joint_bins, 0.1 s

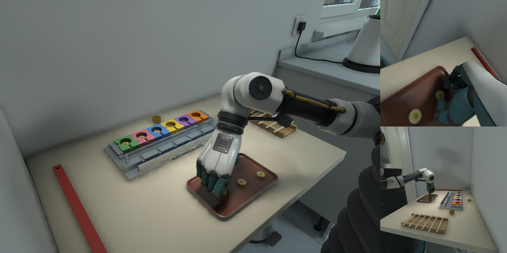R joints -5 15 113 48 -88 -58, 347 -196 12, 0 0 -100, 37 93 0, 12, tips 17 28 106, 17 66 108, 7 43 74, -10 40 66, -21 39 59. Torso joints 426. Base. Camera 387 199 425, 7 -85 -53, -99 -10 2

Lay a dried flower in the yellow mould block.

128 128 127 128 128 128 23 128 128 128 128 127 128 128 128 128 128 128 128 128 128 128 128 128 128 128
